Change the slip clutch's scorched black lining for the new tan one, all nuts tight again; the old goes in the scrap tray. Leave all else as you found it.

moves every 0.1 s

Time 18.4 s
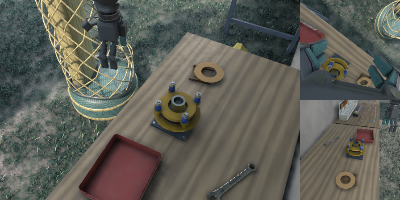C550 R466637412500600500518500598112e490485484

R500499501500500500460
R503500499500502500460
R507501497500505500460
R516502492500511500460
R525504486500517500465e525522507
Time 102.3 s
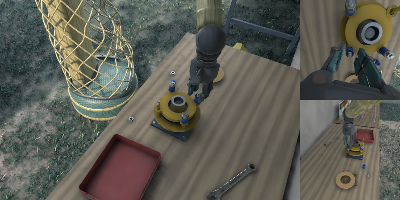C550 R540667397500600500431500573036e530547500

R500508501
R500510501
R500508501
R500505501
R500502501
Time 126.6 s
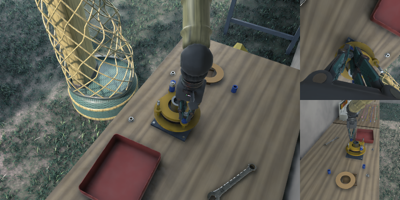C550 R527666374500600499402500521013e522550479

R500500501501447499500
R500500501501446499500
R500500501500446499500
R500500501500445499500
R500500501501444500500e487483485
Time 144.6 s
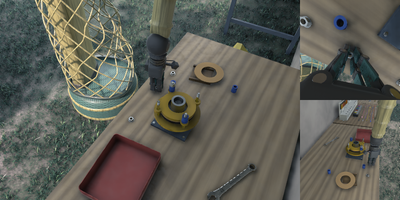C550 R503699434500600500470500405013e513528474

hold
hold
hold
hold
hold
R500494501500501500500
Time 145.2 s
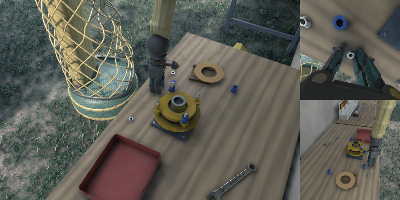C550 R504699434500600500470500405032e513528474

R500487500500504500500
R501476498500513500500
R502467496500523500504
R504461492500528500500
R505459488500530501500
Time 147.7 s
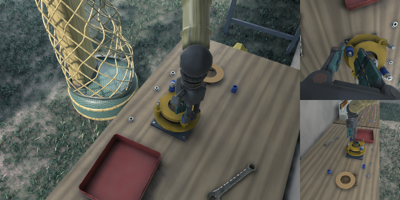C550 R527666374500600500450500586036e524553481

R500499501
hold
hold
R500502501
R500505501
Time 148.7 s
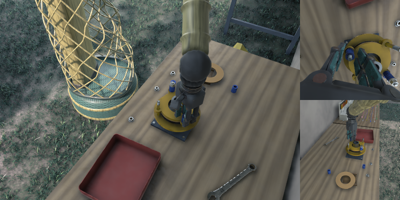C550 R527671374500600500450500587036e524556480

hold
R500500501500500500464
hold
hold
hold
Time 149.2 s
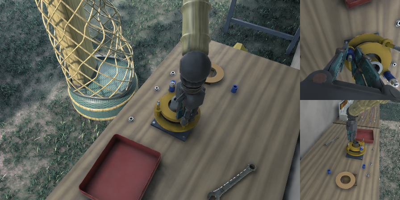C550 R527672374500600500450500587020e524557480

hold
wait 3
R499493500
R499486501
R500477501
R500471501
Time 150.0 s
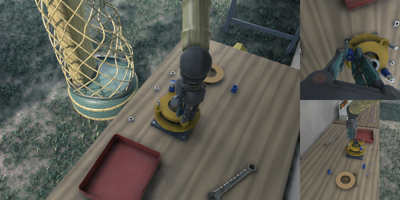C550 R527668374500600500450500587019e524553481

R500467498500502500500
R499469495500505500500
R497480487500507500500
R497492477500508500500
R496509468500510500500
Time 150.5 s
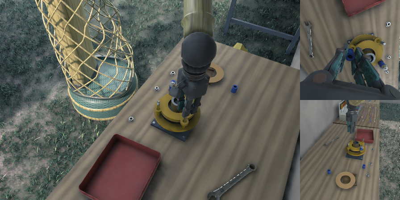C550 R526654368500600500459500591019e522549479

R496523463500512500500
R495536467500514500500e484533465
R496543473499515499500e485537469
R496546478499515499500e486541475
R497547481499514499500e485543478
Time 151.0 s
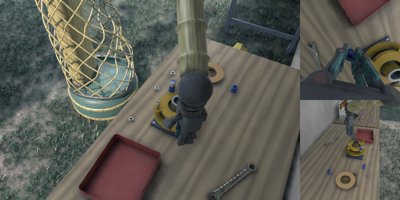C550 R524673352499600501483499598019e514568462

R498546484499514499500e484539479
R498544488499513499500
R499534494499510499500
R499524499499507500500
R500514502
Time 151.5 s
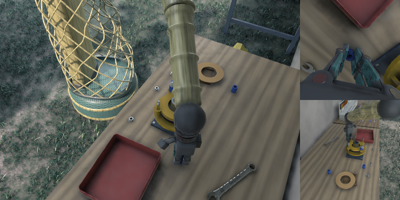C550 R523693346500600500502500600019e507585455

R500508503500501500500
hold
R500500501
hold
hold
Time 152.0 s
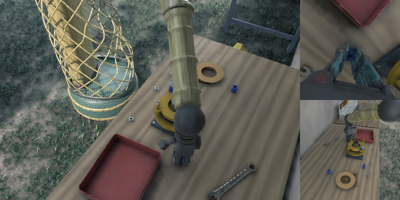C550 R523696347500600500504500600019e506588454

hold
hold
R500500501500500500517
hold
hold
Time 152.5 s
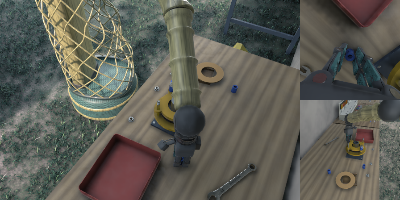C550 R523696346500600500504500600028e506588454

hold
hold
hold
hold
R499493501
R499485501
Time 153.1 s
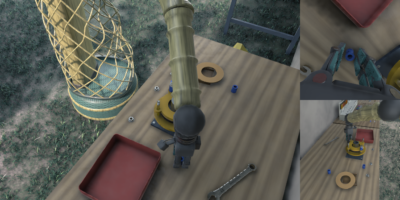C550 R523695346500600500504500600037e507587454

R500472503
R500462507499500500494
R500454514
R498451521
R498451526e518457526
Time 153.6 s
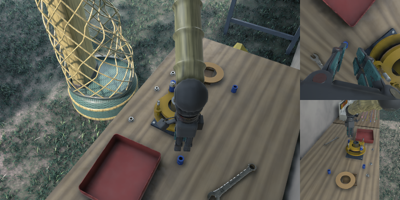C550 R522673353501600499504501600031e514571462

R497453530501499501500e516457528
R496463537
R496474545
R496484551
R495491555500499501500
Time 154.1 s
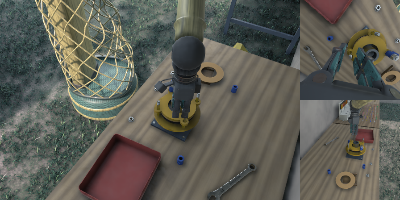C550 R521658375501600499503501600031e524551482

R495496556
R495497555
R495498555e509480541
R495499553501499501500e507482539
R496502545e506490533
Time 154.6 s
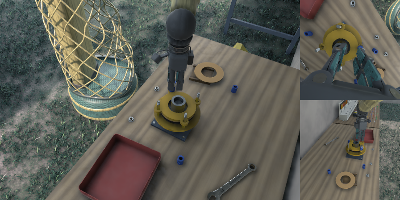C550 R518657403500600499502501600031e530540506

R497509535e505498525
R498518521e504507512
R499523509
R500520503
R500513501
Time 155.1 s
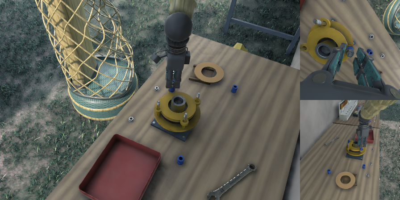C550 R518666411500600500502500600031e532543512

R500505501
R500501501
R500500501500500499470
hold
hold
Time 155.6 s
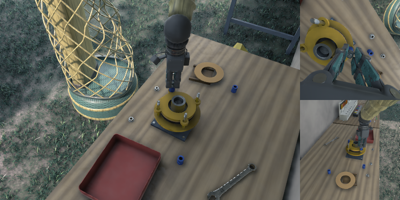C550 R518667411501600500502500600014e532544511

hold
hold
hold
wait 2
R500499501500493500500
R500499501500485500500
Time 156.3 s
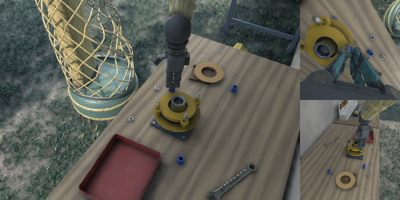C550 R518667411500600500495500600013e532544511

R500499501500475500500
R500499501500467500500
R500499501500458500500
R500499501500451500500
R499499501500449500500
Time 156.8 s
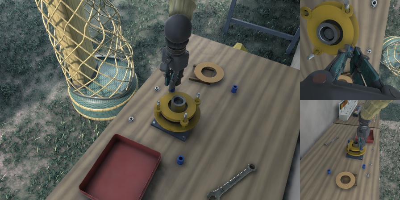C550 R518667411500600500430500572013e531541509

R499499501500448500500
R500499501501448500500e493485488
R500499501501448500500
R500499501500448499500
R499499501500447499500
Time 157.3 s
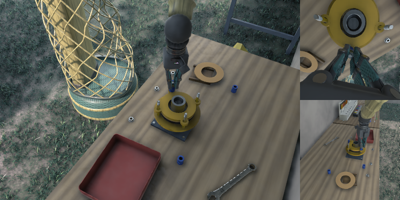C550 R518667411500600500400500493013e528533504

R500499501501446500500
R500499501501445500500
R500499501501445499500e487480482
R500499501501445499500
R499499501501444499500
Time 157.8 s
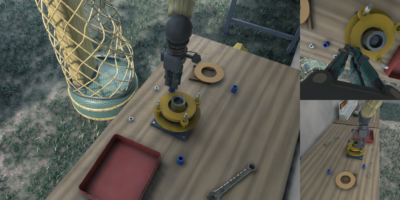C550 R518667411500600500463500407013e522525496

R500499501501443499500e481476476
R500499501501443499500
R500499501501442500500
R500499501501441500500
R500499501501440499500e472478468
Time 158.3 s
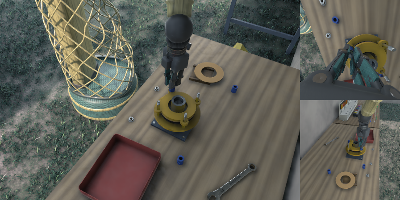C550 R518667411499600500555500417013e512514484

R500499501501440499500
R499499501501440499500
R500499501501441499500
R500499501501448500500e469487469
R500499501501457500500e463488463
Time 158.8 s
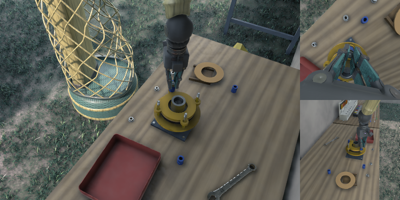C550 R517667411499600499599501516013e498505469

R501499501501471500500e469491470
R501499501500486499500
hold
hold
R500499501500500500500
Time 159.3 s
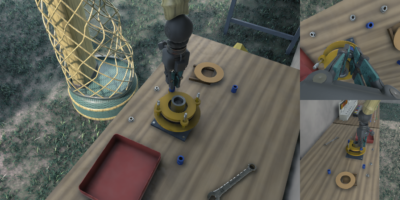C550 R517667411499600499593501535013e489503461

hold
hold
hold
R500499501500500500500
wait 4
R500499501500500500512
hold
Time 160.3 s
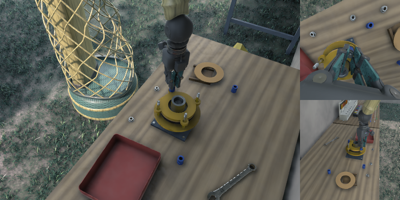C550 R518667411499600499593501536022e490503461

hold
hold
R500499501500513500500
R500499501501536499500
R501499501501551499500
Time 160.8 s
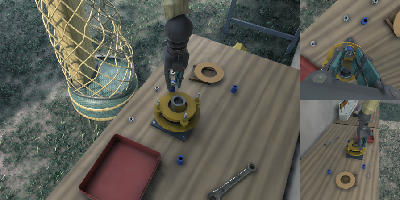C550 R518666411500600500600500502025e492504464

R500499500500556500500
R500500501500556501500
R500500501500556501500e525511525
R500500500500556500500
R499500500500556500500
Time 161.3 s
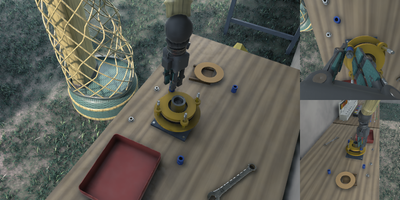C550 R518666411500600501560500420025e505509477

R499500501500556500500
R500499501500555501500
R500499501500556501500
R500500500499556500500e519519524
R499500500499556500500
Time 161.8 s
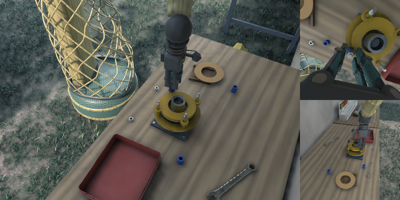C550 R518666411501600500452500412025e518519491

R499500500500556500500
R500500501500555500500e515519520
R500500501500554501500
R500499500500554501500
R500500500500554500500e509516513
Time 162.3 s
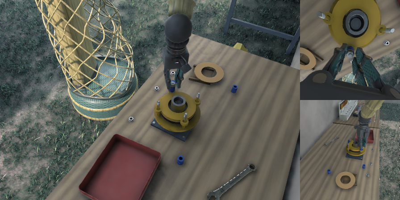C550 R518666411500600500400500495025e526530502

R500500501500553500500
R499500500500554500500
R500500500500553501500
R500500500500552501500
R500500501500552500500e508519514
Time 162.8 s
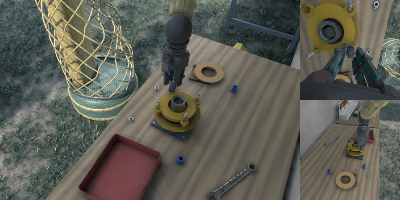C550 R518667411500600500433500574025e530539508

R499499501499551500500
R499500501500551501500
R500499500500551500500
R500500500500551500500
R500500500500551500500
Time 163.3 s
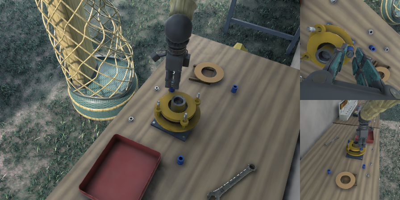C550 R518666411500600500531500595025e533546512

R500500501500551501500
R500499501500551501500
R500499501500551500500
R500500500500545500475
R499500500500526500500
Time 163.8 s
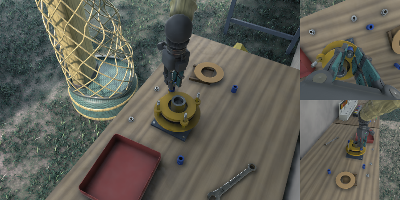C550 R518666411499600501593500537016e534550514

hold
R500499501500501500500
R500499501500493500500
R500499501500473500500
R500499501500456500500
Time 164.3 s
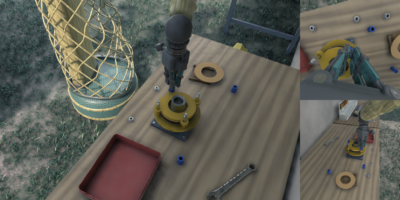C550 R518666411499600500582500558013e534550514

R500499501500449500500
R500499501500447500500
R500499501500447499500
R500499501500447499500
R500499501500447500500
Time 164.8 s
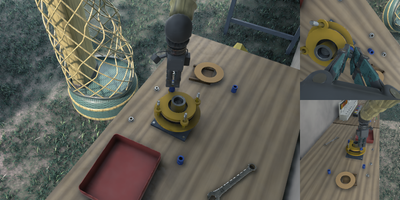C550 R518666411499600500498500600013e533546512

R500499501500447500500
R500499501500447499500
R500499501500447499500e495486491
R500499501501447499500
R500499501501447500500
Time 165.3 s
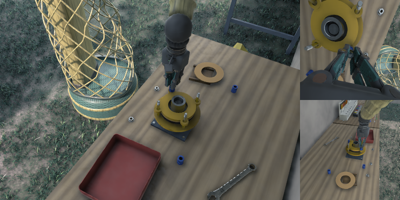C550 R518666411500600499415500553013e531540509

R500499501500447500500
R500499501500447499500e492483487
R500499501501447499500
R500499501501447499500
R500499501501447499500
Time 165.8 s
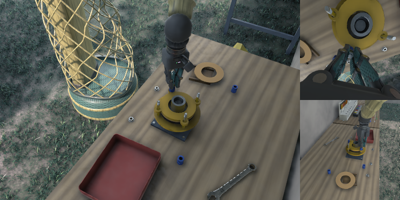C550 R518666411500600499409500459013e527532503

R500499501500446500500e489481484
R500499501500446499500
R500499501501446499500
R500499501501445500500
R500499501501444500500
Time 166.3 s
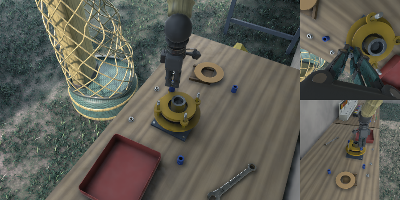C550 R518666411500600499476499403013e521523495

R500499501501444499500
R500499501501445499500e479478474
R500499501501445500500
R500499501501444500500
R501499501501453499500
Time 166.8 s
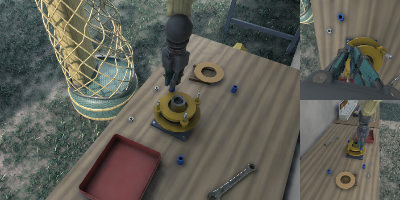C550 R518666411500600500571500430013e511513483

R501499501501474499500
hold
R501499501500499500500
hold
R500499501
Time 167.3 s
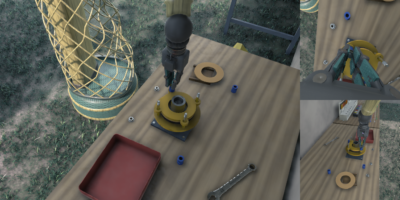C550 R518666411500600500586500449013e508511480

hold
hold
hold
R500499501500500500500
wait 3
R500499501500500500512
hold
hold
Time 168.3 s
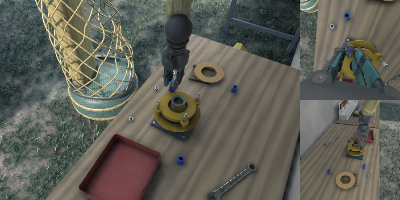C550 R518666411500600500586500448025e508510480

hold
R500500500500503500500
R500500500501522500500
R500499501501544500500
R500499501500556500500
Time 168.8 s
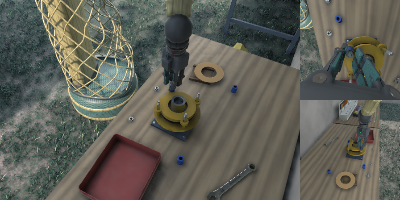C550 R518666410500600501565501424025e512514484

R500500501499559501500
R500500501500558501500e520520525
R500500501500556500500
R499500500500555500500
R499500500500555500500
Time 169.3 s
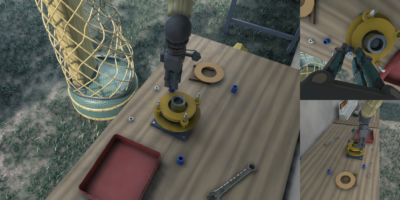C550 R518666411501600500455501411025e523524497

R500499500500555500500
R500499501500554501500
R500500500500554501500e509516514
R500500500499553500500
R500500500499553500500
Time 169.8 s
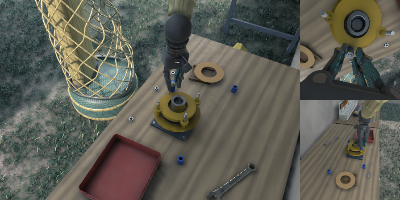C550 R518666411501600499401501490025e528534504

R500499501500553500500
R499500501500553501500
R500500501500553501500
R500500500500551500500
R500500500500551500500
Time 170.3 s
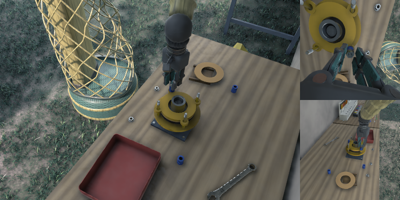C550 R518666411500600500436500577025e532541510

R500499500500551500500
R500500501500551500500
R500500501500551500500
R500499500500551501500
R499499500500551501500
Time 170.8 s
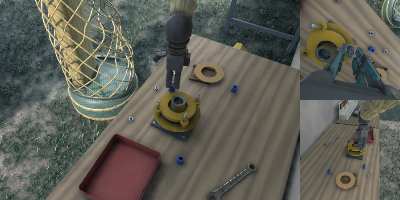C550 R518666411499600500525500597025e533547513

R499500501500551500500
R500500501500551500500
R500499500500551500475
R500500500500537500500
R500500501500517500500
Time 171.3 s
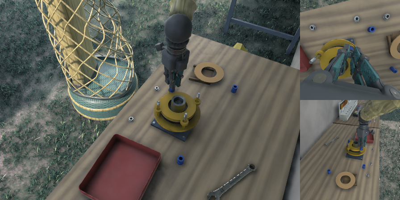C550 R518666411500600500587500549013e534550515

hold
hold
R500500501500486500500
R500500501500466500500
R500500501500453500500
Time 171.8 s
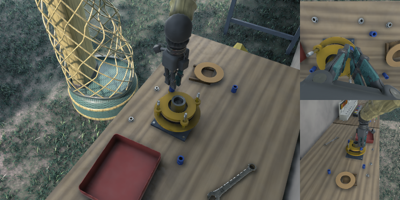C550 R518666411500600500568500573013e534550514

R500500501500450500500e498490497
R500500501500449500500
R500500501500448500500
R500500501500448500500
R500500501500449499500
